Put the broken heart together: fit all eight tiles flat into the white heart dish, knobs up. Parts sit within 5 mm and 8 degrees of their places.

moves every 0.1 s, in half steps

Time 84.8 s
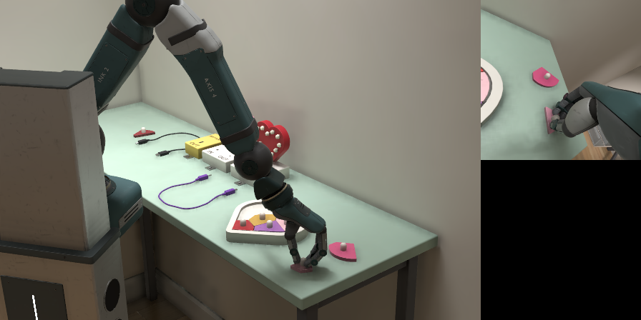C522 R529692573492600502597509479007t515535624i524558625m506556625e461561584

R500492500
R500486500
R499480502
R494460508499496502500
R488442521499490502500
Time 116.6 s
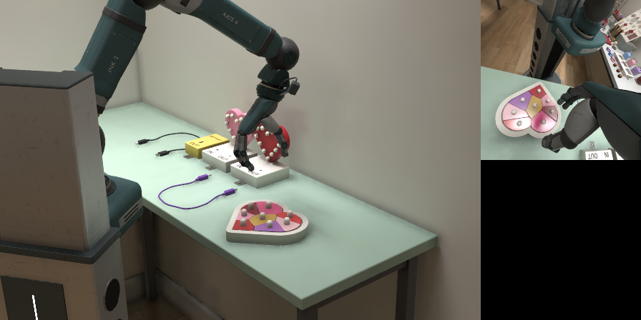C522 R512660632532594491406530487067t515506624i524588625m507588625e453558611

hold
hold
hold
hold
hold
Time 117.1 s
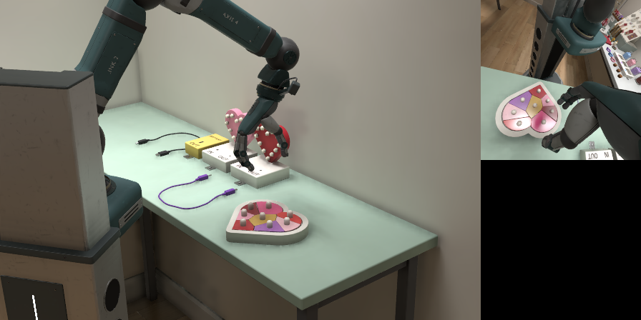C522 R512660632532594491406530487067t515506624i524588625m507588625e453558611

done
